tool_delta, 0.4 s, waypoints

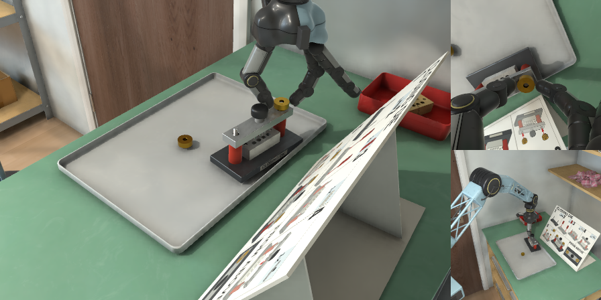R 100 435 690, 0 100 0, 97 0 26, 29, tips 0 -28 176, 30 122 159, 0 25 178, -30 122 160. Camera 538, 0 63 78, 100 0 0

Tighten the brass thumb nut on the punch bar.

R500500499500500502480t500504500i500502498m500497500r500503497
